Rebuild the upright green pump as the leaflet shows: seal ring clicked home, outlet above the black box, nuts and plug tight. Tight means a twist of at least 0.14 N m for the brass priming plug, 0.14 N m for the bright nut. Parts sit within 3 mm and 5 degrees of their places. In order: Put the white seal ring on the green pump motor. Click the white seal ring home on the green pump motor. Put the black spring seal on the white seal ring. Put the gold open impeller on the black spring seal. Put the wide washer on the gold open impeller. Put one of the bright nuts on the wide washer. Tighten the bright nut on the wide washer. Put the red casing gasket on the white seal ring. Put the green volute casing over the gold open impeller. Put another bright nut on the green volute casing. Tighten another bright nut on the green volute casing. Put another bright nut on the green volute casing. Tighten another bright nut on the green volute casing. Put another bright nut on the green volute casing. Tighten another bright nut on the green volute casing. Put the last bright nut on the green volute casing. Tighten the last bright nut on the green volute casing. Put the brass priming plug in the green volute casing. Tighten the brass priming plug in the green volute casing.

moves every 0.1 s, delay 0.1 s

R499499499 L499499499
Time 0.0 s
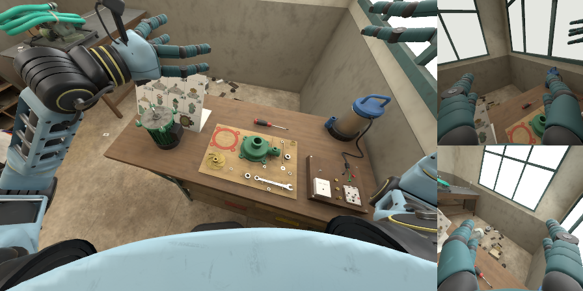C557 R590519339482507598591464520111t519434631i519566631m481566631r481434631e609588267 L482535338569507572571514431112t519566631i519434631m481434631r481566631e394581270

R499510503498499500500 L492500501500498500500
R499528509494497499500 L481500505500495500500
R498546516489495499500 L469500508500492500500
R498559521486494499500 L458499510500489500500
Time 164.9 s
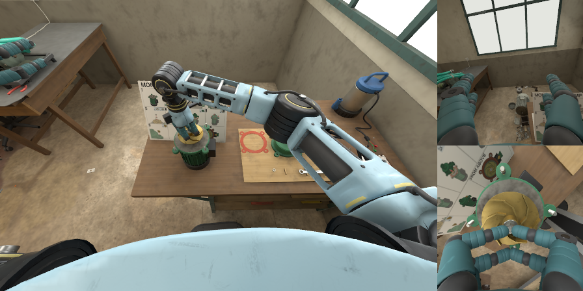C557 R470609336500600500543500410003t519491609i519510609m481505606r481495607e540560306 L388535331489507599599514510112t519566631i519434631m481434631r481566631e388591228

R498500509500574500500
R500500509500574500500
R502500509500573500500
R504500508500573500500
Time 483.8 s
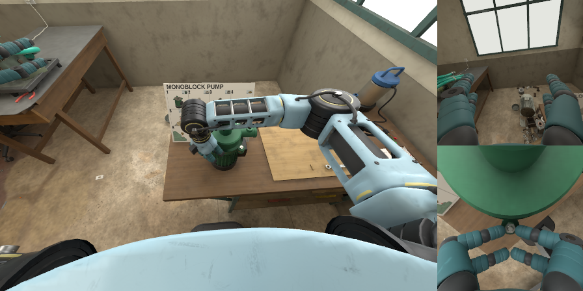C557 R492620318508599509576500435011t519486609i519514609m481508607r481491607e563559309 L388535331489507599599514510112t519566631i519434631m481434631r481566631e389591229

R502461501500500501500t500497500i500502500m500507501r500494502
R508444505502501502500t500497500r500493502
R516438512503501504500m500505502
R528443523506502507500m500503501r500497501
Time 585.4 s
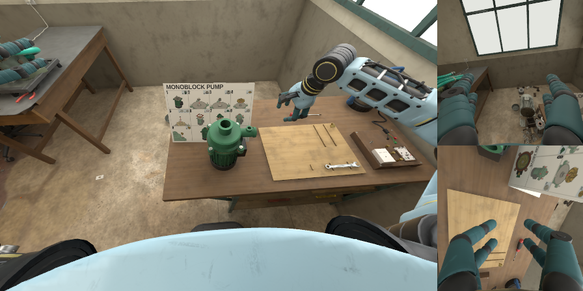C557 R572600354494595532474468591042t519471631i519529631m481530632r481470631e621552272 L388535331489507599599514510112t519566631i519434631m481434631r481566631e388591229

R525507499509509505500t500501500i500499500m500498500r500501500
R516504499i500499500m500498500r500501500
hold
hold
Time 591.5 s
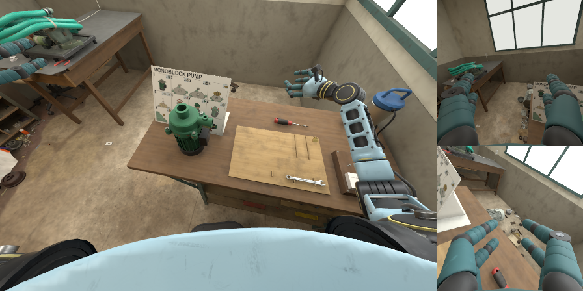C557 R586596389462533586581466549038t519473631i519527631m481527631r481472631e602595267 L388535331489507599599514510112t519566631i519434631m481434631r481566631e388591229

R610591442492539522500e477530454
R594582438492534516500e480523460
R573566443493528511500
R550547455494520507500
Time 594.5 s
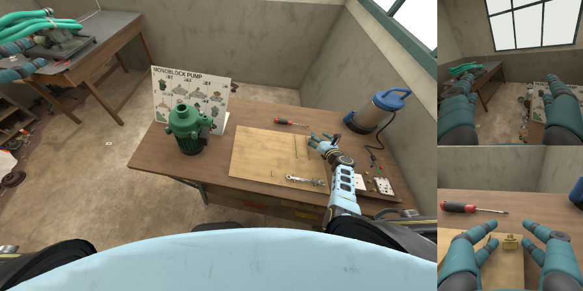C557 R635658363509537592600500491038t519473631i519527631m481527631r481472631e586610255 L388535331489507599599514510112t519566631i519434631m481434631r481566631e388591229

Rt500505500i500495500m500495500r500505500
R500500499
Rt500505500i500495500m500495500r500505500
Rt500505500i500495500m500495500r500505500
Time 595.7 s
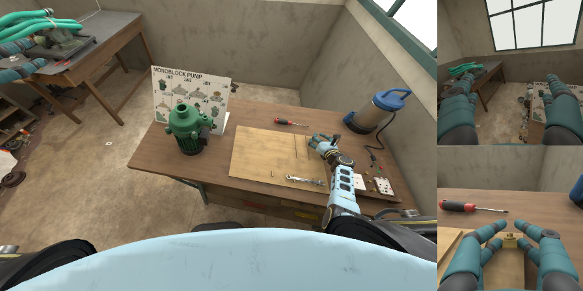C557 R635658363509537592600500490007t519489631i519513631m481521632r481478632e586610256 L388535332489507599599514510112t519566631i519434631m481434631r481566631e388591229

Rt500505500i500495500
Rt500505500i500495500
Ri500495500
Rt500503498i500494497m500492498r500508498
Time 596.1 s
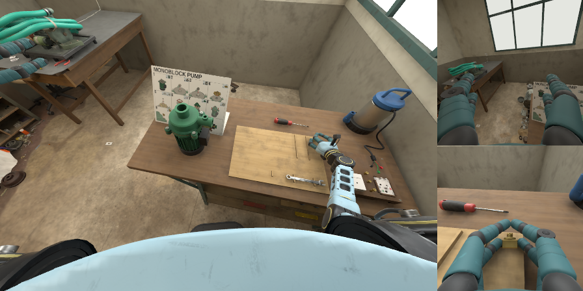C557 R635658363509537592600500490000t519494632i519508632m481521632r481478632e586610256 L388535332489507599599514510112t519566631i519434631m481434631r481566631e388591229

Rt500503497m500491497r500509497
Rt500502498i500496497m500494498r500507498
Ri500497498r500506498
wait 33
R500499499
R500496499
R500492499
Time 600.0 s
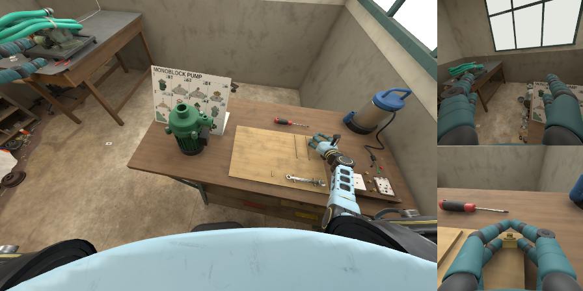C557 R635658363509537592600500490000t519494630i519507630m481520631r481479631e586610255 L388535332489507599599514510112t519566631i519434631m481434631r481566631e388591229

R500486499
R500482499
R500481499i500497499
R500483499
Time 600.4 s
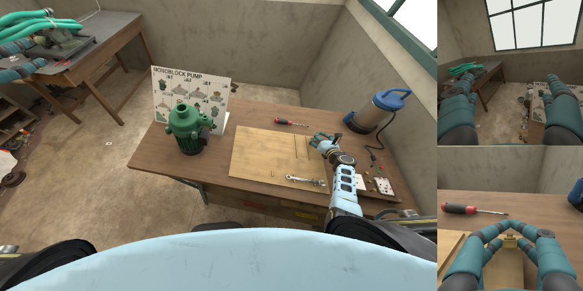C557 R635654363509538592600500490000t519494630i519507630m481520631r481479631e587610252 L388535332489507599599514510112t519566631i519434631m481434631r481566631e388591229

Rt500501499
hold
R500497500
hold
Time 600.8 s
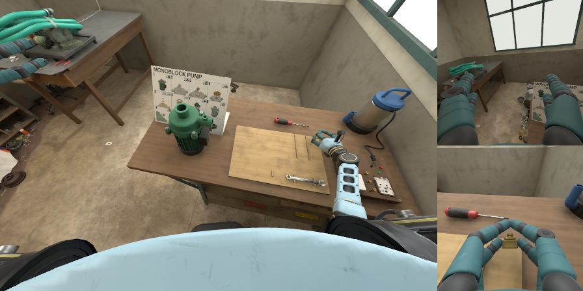C557 R635651363509537592600500490000t519494630i519507630m481520631r481479631e588610251 L388535332489507599599514510112t519566631i519434631m481434631r481566631e388591229

Rt500502500
Rt500503500
hold
hold
Rt500502499
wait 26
R500491499499499497500
R499482499498497492500
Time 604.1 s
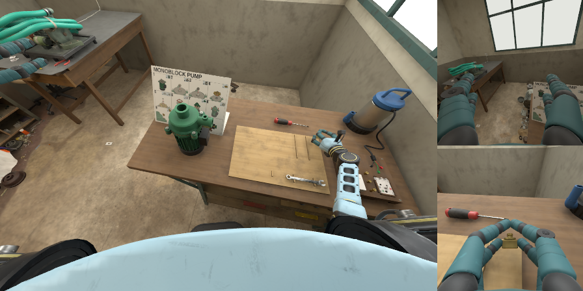C557 R635650363509537592600500491000t519494631i519507631m481520631r481479631e588610251 L388535332489507599599514510112t519566631i519434631m481434631r481566631e388591229

R496470499497495486500
R491463500496493481500
R484460502496491479500
R477461503495490477500
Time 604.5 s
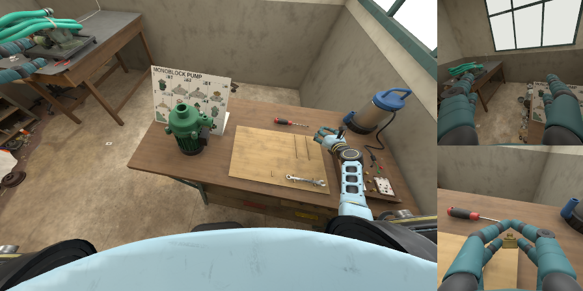C557 R634643363510539591599487495000t519494631i519507631m481520631r481479631e590609247 L388535332489507599599514510112t519566631i519434631m481434631r481566631e388591229

R471464504495490477500
R466466505495490476500
R462468505495490477500
R459469506495489477500
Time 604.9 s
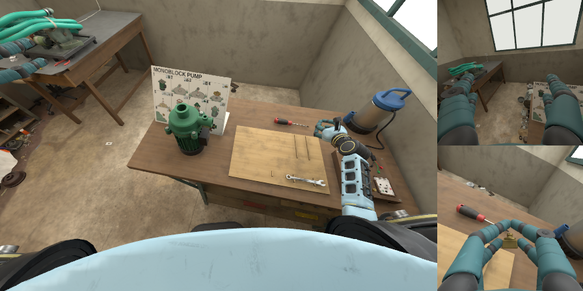C557 R626632364510542590593463507000t519494631i519507631m481520631r481479631e591609244 L388535332489507599599514510112t519566631i519434631m481434631r481566631e388591229

R458470506495489477500
R456472506495489477500
R455473506495489477500
R455473506495488477500
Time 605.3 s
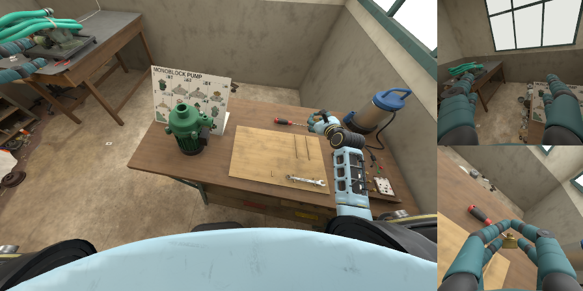C557 R612623366511545589579442520000t519494631i519507631m481520631r481479631e589610244 L388535332489507599599514510112t519566631i519434631m481434631r481566631e388591229

R455473506495488477500
R455472507495488477500
R455473507494488477500
R454473506494488478500t500501499
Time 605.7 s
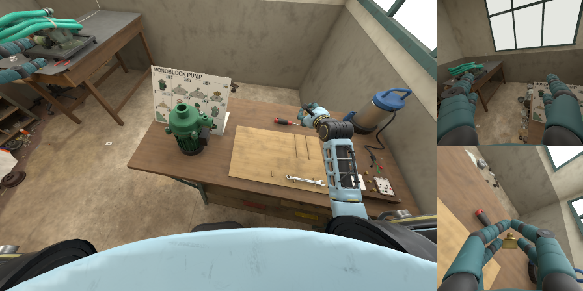C557 R596614369512548587555424534000t519494631i519507631m481520631r481479631e589610249 L388535332489507599599514510112t519566631i519434631m481434631r481566631e388591229

R454473505494487478500
R454474504494487478500
R454475503494487478500t500502499
R454476501494487478500
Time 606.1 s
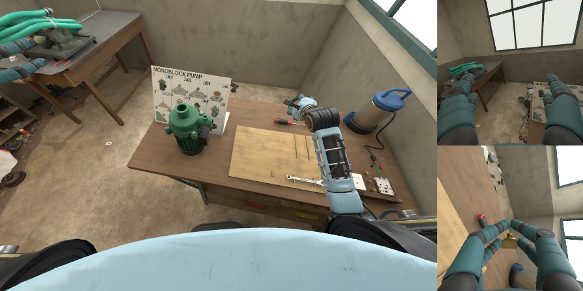C557 R581605371513551585530416546000t519494630i519507631m481520631r481479631e590608257 L388535331489507599599514510112t519566631i519434631m481434631r481566631e388591229

R454478499494487478500
R453479498494486478500
R453480496494486479500
R453482494494486479500
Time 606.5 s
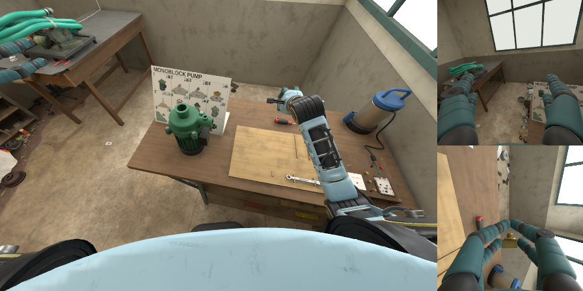C557 R567599371514554583502416554000t519494630i519507631m481520631r481479631e589605266 L388535331489507599599514510112t519566631i519434631m481434631r481566631e388591229

R452483492494486479500
R452484490494486479500
R451485488494485479500
R451486487493485479500
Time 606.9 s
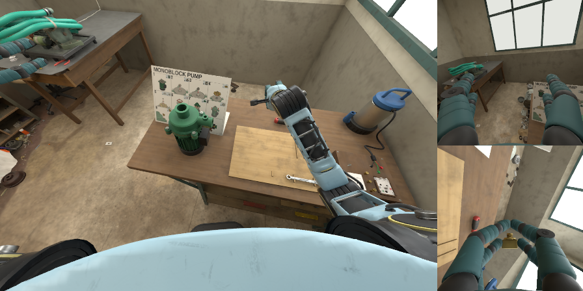C557 R553594370514556582478421557000t519494630i519507631m481520631r481479631e586603273 L388535331489507599599514510112t519566631i519434631m481434631r481566631e388591229

R451487487493485479500
R451487487493485479500
R451487486493485479500
R450487486493485479500
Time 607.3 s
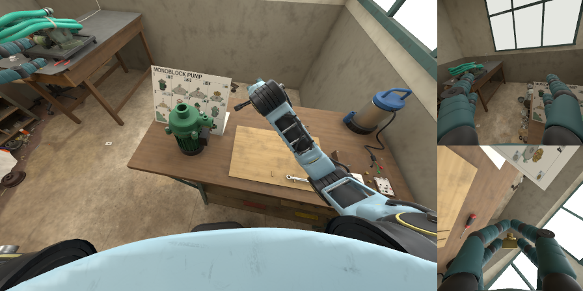C557 R536590366514559580449436557000t519494630i519507631m481520631r481479631e578598284 L388535331489507599599514510112t519566631i519434631m481434631r481566631e389591229

R451487486493485480500
R451487486493485480500
R451488486493484480500
R451488485493484480500
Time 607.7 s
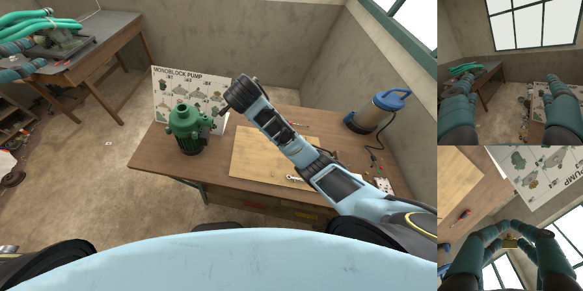C557 R520586362516562577427454551000t519494630i519507631m481520631r481479631e568593293 L388535331489507599599514510112t519566631i519434631m481434631r481566631e389591229

R452489484493484481500
R452490483494484481500
R453492481494484481500
R454495479493483481500e469475514
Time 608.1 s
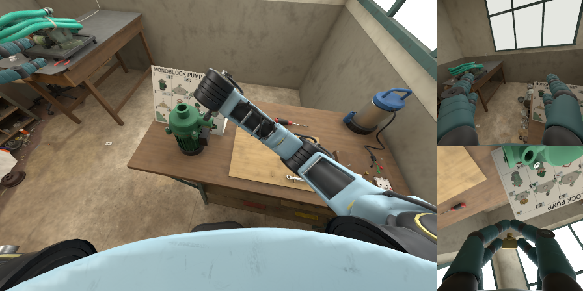C557 R504583357516564575412475540000t519494630i519507631m481520631r481479631e557587298 L388535331489507599599514510112t519566631i519434631m481434631r481566631e389591229

R458504478493484482500e478470515
R463513478494486484500e484474512
R474525483495490488500e490487505
R484532488497493493500
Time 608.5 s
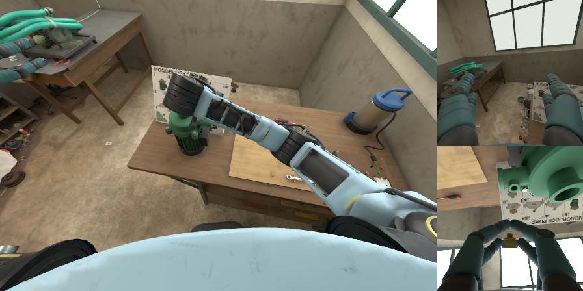C557 R492584351517566574404494527000t519494630i519507631m481520631r481479631e552580301 L388535331489507599599514510112t519566631i519434631m481434631r481566631e389591229

R493532493
R498527496
R500517498
R501509498
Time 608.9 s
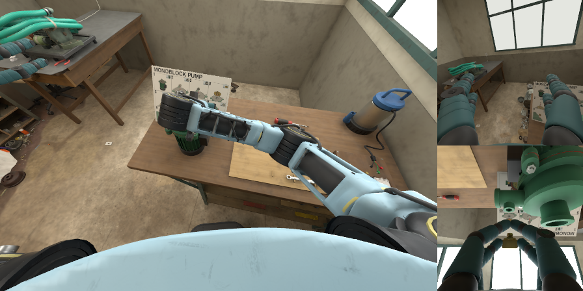C557 R487594349517566573402501522000t519494630i519507631m481520631r481479631e551581301 L388535331489507599599514510112t519566631i519434631m481434631r481566631e389591229

hold
hold
hold
hold
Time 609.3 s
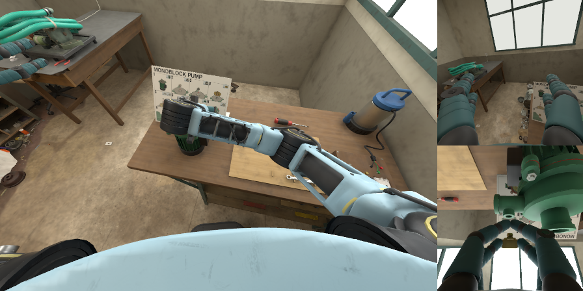C557 R487596349516567573402501521000t519494630i519507631m481520631r481479631e551582300 L388535331489507599599514510112t519566631i519434631m481434631r481566631e389591229

hold
hold
R502499499
hold
hold
R502499499
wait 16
R502506498
R502513498
R502517498
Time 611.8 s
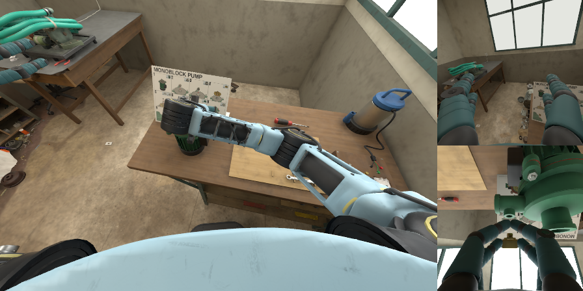C557 R488596349516567573402501521000t519494630i519507631m481520631r481479631e551582300 L388535331489507599599514510112t519566631i519434631m481434631r481566631e389591229

R502517498
R501514499
R501511499
R501507499
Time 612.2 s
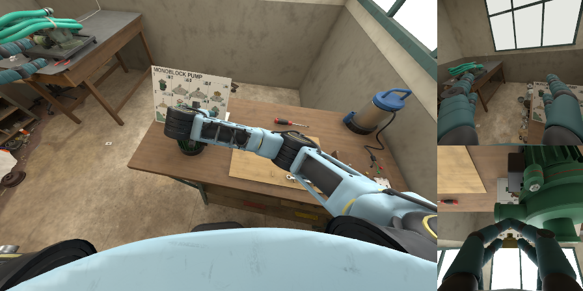C557 R488602348517567573402501521000t519494630i519507631m481520631r481479631e552585299 L388535331489507599599514510112t519566631i519434631m481434631r481566631e389591229

R502505499
R502503499
R501503499
R501502499
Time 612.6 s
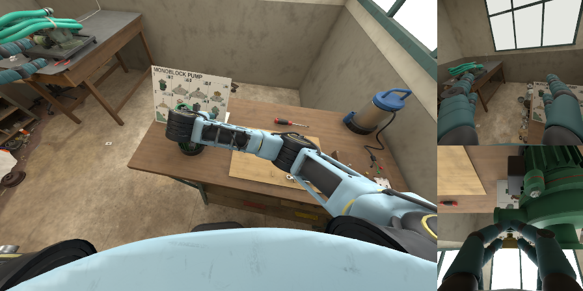C557 R488604348517567573402501521000t519494630i519507631m481520631r481479631e553585298 L388535331489507599599514510112t519566631i519434631m481434631r481566631e389591229

R501502499
R501502499
hold
R501502499
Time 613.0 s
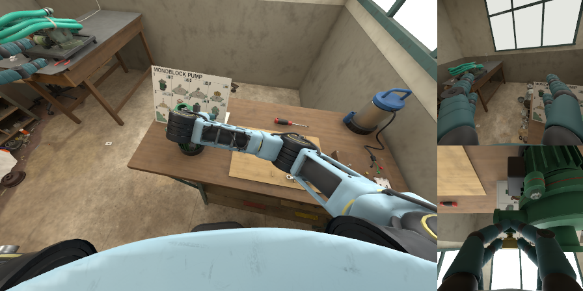C557 R488605348516567573402501521000t519494630i519507631m481520631r481479631e553586298 L388535331489507599599514510112t519566631i519434631m481434631r481566631e389591229

hold
hold
R501500498
hold
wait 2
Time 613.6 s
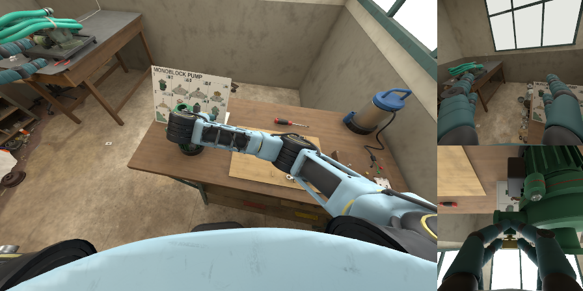C557 R488606348516567573402501521000t519494630i519507631m481520631r481479631e553586298 L388535331489507599599514510112t519566631i519434631m481434631r481566631e389591229

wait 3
Rt500498500i500501499m500496499r500504499
Rt500490501i500509501m500501500r500500499
R501500499500500501500t500483501i500516501m500504500r500497500
Ri500515501m500504500r500497500
R501499499500500500500t500491500
R501497495
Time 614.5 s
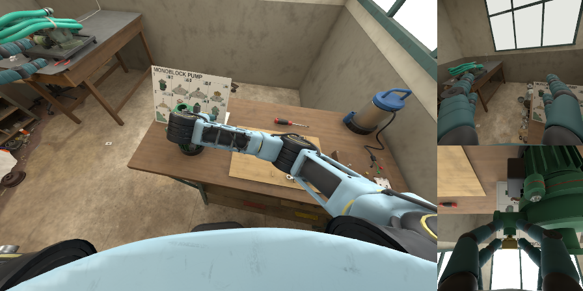C557 R488606348516567573402500521024t519479631i519520631m481522631r481477631e553586298 L388535331489507599599514510112t519566631i519434631m481434631r481566631e389591229

R500494492t500497500i500504500m500503500r500497500
R499486489r500498500
R499478489499500500500
R499473494494497498500
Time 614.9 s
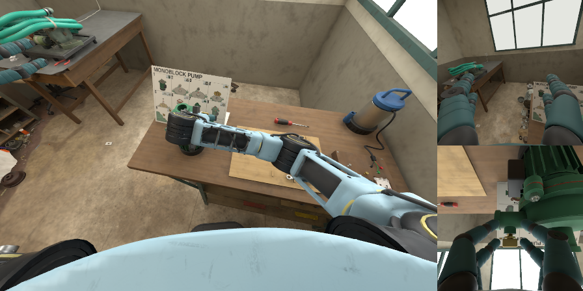C557 R487603346516567573402501521034t519475631i519526631m481526631r481474631e552585298 L388535331489507599599514510112t519566631i519434631m481434631r481566631e389591229

R500472500488494496500
R500478507480489494500
R501485512474484493500
R501490515470480493500
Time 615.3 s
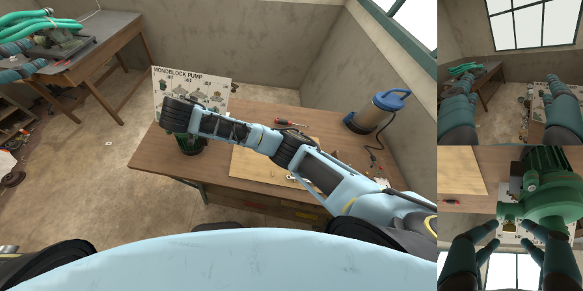C557 R487596346515574566401506516035t519474631i519526632m481526631r481474631e550582300 L388535331489507599599514510112t519566631i519434631m481434631r481566631e389591229

R501492517468478494500
R501493517467477496500
R501494517468476498500e489464513
R500495515470477500500e490463511
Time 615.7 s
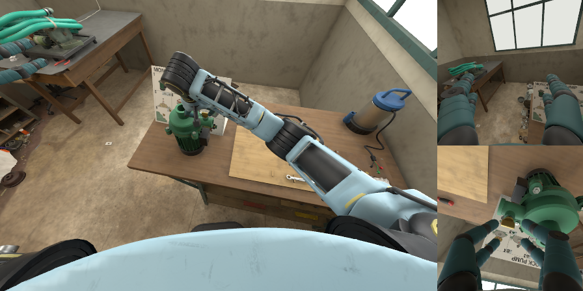C557 R487594351509593536402515486035t519474631i519526632m481526631r481474631e546572304 L388535331489507599599514510112t519566631i519434631m481434631r481566631e389591229

R501495514473479502500t500501500i500499500m500499500r500501500
R501496511478482503500
R502499509483485503500
R501504506488489503500
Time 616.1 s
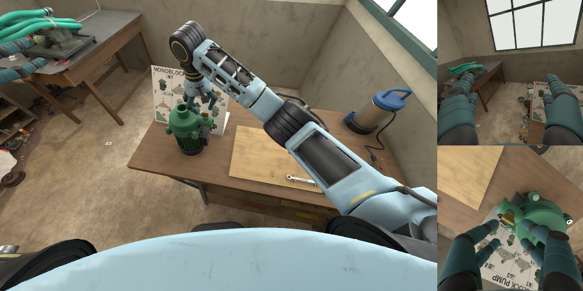C557 R487593355503600509408506461034t519475631i519526632m481526631r481475631e542562306 L388535331489507599599514510112t519566631i519434631m481434631r481566631e389591229

R502508503493493502500
R501507501
hold
hold
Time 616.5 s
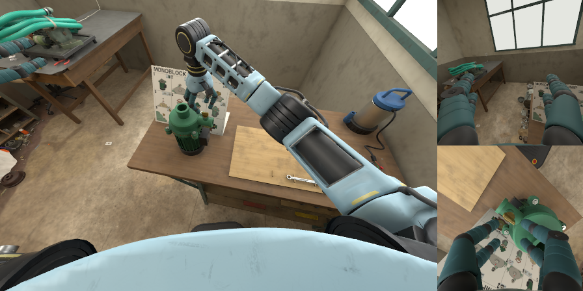C557 R487595357500600500411500454034t519475631i519525631m481526631r481475631e541560306 L388535331489507599599514510112t519566631i519434631m481434631r481566631e389591229

R502500499500500500500
hold
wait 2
R501503499t500503499i500495499m500496499r500503499
R501507499t500507498i500489497m500490498r500509498
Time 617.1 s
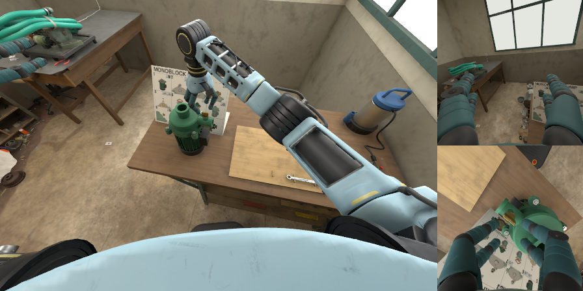C557 R487596357500600500411500454032t519476631i519525631m481525631r481475631e541560306 L388535331489507599599514510112t519566631i519434631m481434631r481566631e389591229

R501511499t500503499i500495499m500496499r500504499
R502511499t500505499i500492498m500492498r500508498
R502508499t500502501i500498501m500497501r500502501
Rt500502501i500498501m500498501
